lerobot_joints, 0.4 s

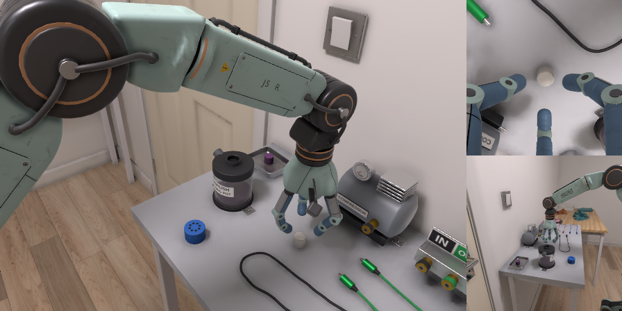R joints -3 26 80 -1 62 -115, 545 24 61, 1 0 -100, -47 88 0, 46, tips 0 -31 146, 27 16 147, -26 15 146. Torso joints 166. Base. Camera 227 -345 540, 35 74 -57, 91 -42 0
{"j1.pos": -2.5, "j2.pos": 26.2, "j3.pos": 80.0, "j4.pos": -0.7, "j5.pos": 62.4, "j6.pos": -115.2, "grip.pos": 32, "thumb_x.pos": 0.0, "thumb_y.pos": -31.2, "thumb_z.pos": 146.5, "index_x.pos": 27.1, "index_y.pos": 15.9, "index_z.pos": 146.7, "middle_x.pos": -26.5, "middle_y.pos": 15.5, "middle_z.pos": 146.2, "t1.pos": 165.7, "forward.pos": 0.0, "left.pos": 0.0, "turn_left.pos": 0.0}

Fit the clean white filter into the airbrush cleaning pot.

{"j1.pos": -2.6, "j2.pos": 27.0, "j3.pos": 80.3, "j4.pos": -1.0, "j5.pos": 61.7, "j6.pos": -114.4, "grip.pos": 33, "thumb_x.pos": 0.0, "thumb_y.pos": -31.6, "thumb_z.pos": 146.9, "index_x.pos": 27.1, "index_y.pos": 16.0, "index_z.pos": 146.6, "middle_x.pos": -26.6, "middle_y.pos": 15.5, "middle_z.pos": 146.1, "t1.pos": 165.7, "forward.pos": 0.0, "left.pos": 0.0, "turn_left.pos": 0.0}
